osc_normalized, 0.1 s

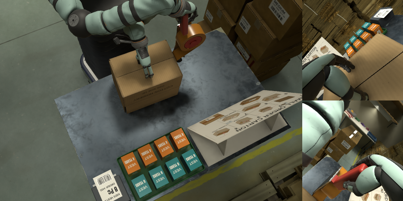R 489 70 1231, -7 1 -100, 21 98 0, 16, tips 13 27 103, 19 56 106, 4 56 105. L 471 -87 1005, 1 -1 -100, -99 10 -1, 61, tips 12 -3 105, 19 -76 106, 4 -77 105. Base. Camera 948 -412 2092, -29 23 -93, 58 82 2

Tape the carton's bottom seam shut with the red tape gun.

[0.005, -0.017, 0.015, 0.022, 0.000, -0.001, 0.97, 0.000, 0.000, 0.000, 0.000, 0.000, 0.000, 0.000, 0.000, 0.000, 0.000, 0.000, 0.000, 0.000, 0.000, 0.000, -0.53, 0.000, 0.000, 0.000, 0.000, 0.000, 0.000, 0.000, 0.000, 0.000, 0.000, 0.000, 0.000]
